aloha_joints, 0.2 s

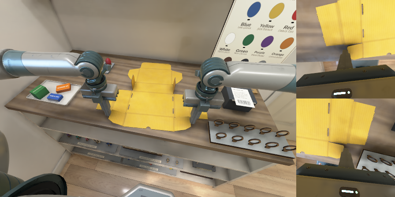R joints 89 32 -94 123 87 -87 85, 479 -103 31, 0 -1 -100, 12 -99 1, 0. L joints 88 60 -93 135 86 -88 82, 433 278 30, 0 1 -100, 12 -99 -1, 0. Torso joints 582. Base. Head 13 48. Camera 132 19 526, 65 15 -75, 22 -97 0
[1.533, 1.040, -1.617, 2.359, 1.496, -1.541, 1.439, 0.00, 1.560, 0.554, -1.637, 2.149, 1.521, -1.527, 1.480, 0.00, 0.582, 0.000, 0.000, 0.000, 0.227, 0.839]

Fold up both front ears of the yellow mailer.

[1.578, 0.997, -1.597, 2.359, 1.555, -1.554, 1.480, 0.00, 1.594, 0.515, -1.612, 2.139, 1.571, -1.536, 1.507, 0.00, 0.584, 0.000, 0.000, 0.000, 0.226, 0.839]
